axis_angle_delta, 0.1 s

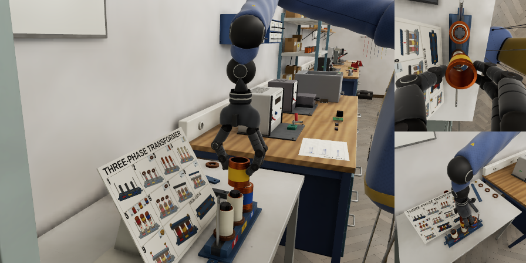R 501 77 205, -1 -1 -100, -98 -19 1, 50, tips 0 -37 176, 15 36 178, -15 36 178. Base. Camera 64 910 551, 55 -79 -26, -82 -57 1

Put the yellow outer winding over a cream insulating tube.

position: 0.5 0.7 -2.2; rotation: 0.71 -0.70 0.00 0.6; gripper: 3.5; thumb: 0.0 1.5 -0.4; index: 0.0 -1.2 -0.3; middle: 0.0 -1.2 -0.3
base: 0.0 0.0 0.0
